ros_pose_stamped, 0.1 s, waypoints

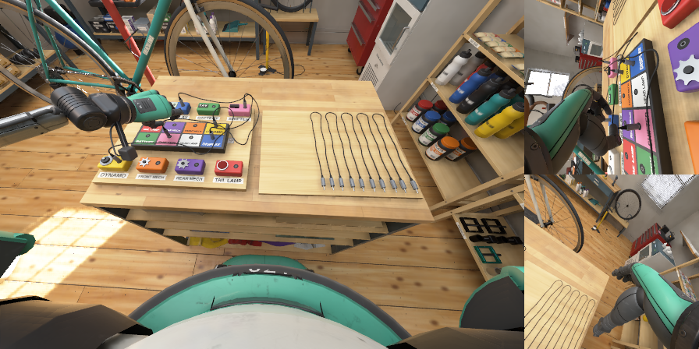R 573 -301 430, 0 0 -100, 100 0 0, 96, tips 15 -12 123, 21 106 124, 4 106 125, -13 107 122, -28 104 102. L 524 318 96, 51 27 -82, -56 82 -7, 10, tips 18 -29 107, 18 -65 108, 6 -43 75, -10 -40 67, -22 -39 60. Base. Head 3 53. Camera 121 4 472, 51 3 -86, 5 -100 -1
right_pose: {position: {x: 0.5728, y: -0.3007, z: 0.4304}, orientation: {x: -0.707, y: -0.708, z: 0.002, w: 0.001}}
right_gripper: {position: 0.0960}
right_thumb: {thumb_x: 0.0149, thumb_y: -0.0120, thumb_z: 0.1231}
right_index: {index_x: 0.0211, index_y: 0.1056, index_z: 0.1242}
right_middle: {middle_x: 0.0039, middle_y: 0.1063, middle_z: 0.1253}
right_ring: {ring_x: -0.0126, ring_y: 0.1067, ring_z: 0.1216}
right_little: {little_x: -0.0282, little_y: 0.1044, little_z: 0.1022}
left_pose: {position: {x: 0.5238, y: 0.3185, z: 0.0956}, orientation: {x: -0.291, y: 0.907, z: 0.055, w: 0.298}}
left_gripper: {position: 0.0095}
left_thumb: {thumb_x: 0.0175, thumb_y: -0.0295, thumb_z: 0.1068}
left_index: {index_x: 0.0177, index_y: -0.0645, index_z: 0.1082}
left_middle: {middle_x: 0.0061, middle_y: -0.0434, middle_z: 0.0746}
left_ring: {ring_x: -0.0099, ring_y: -0.0402, ring_z: 0.0666}
left_little: {little_x: -0.0216, little_y: -0.0393, little_z: 0.0598}
base: {forward: 0.0000, left: 0.0000, turn_left: 0.000}
head: {pan: 0.051, tilt: 0.920}

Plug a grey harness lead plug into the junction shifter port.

right_pose: {position: {x: 0.5724, y: -0.3003, z: 0.4305}, orientation: {x: -0.707, y: -0.707, z: 0.000, w: 0.000}}
left_pose: {position: {x: 0.5222, y: 0.3178, z: 0.0778}, orientation: {x: -0.290, y: 0.906, z: 0.057, w: 0.303}}
left_gripper: {position: 0.0099}
left_thumb: {thumb_x: 0.0168, thumb_y: -0.0291, thumb_z: 0.1063}
left_index: {index_x: 0.0176, index_y: -0.0646, index_z: 0.1083}
left_middle: {middle_x: 0.0060, middle_y: -0.0434, middle_z: 0.0743}
left_ring: {ring_x: -0.0101, ring_y: -0.0402, ring_z: 0.0657}
left_little: {little_x: -0.0217, little_y: -0.0392, little_z: 0.0590}
base: {forward: 0.0004, left: 0.0005, turn_left: 0.001}
head: {pan: 0.062, tilt: 0.907}
